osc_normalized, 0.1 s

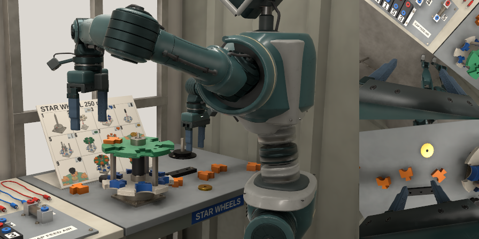R 320 -286 127, 0 1 -100, 27 96 1, 59. L 378 300 311, 0 0 -100, 1 -100 0, 110. Base. Camera -240 1282 527, 36 -91 -18, -93 -37 1

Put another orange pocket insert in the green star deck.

[-0.048, -0.066, -0.097, 0.000, 0.000, 0.000, -0.07, 0.000, 0.000, 0.000, 0.000, 0.000, 0.000, -1.00, 0.000, 0.000, 0.000]
